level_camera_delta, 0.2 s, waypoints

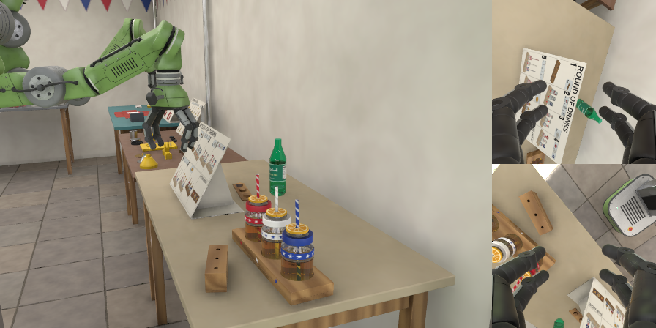R -191 221 1059, -1 100 0, -94 -1 34, 70, tips 18 -43 146, 18 43 146, -18 43 147, -18 -43 147. L -301 128 1703, 44 85 29, 71 -52 47, 70, tips 18 43 146, 18 -43 147, -18 -43 147, -18 43 147. Base. Camera 543, 0 25 97, 100 1 0

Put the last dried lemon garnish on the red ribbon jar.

R500500500500500500501t500500500i500500500m500500500r500499500 L500500500500500500499t500501500i500499499m500500500r500500500
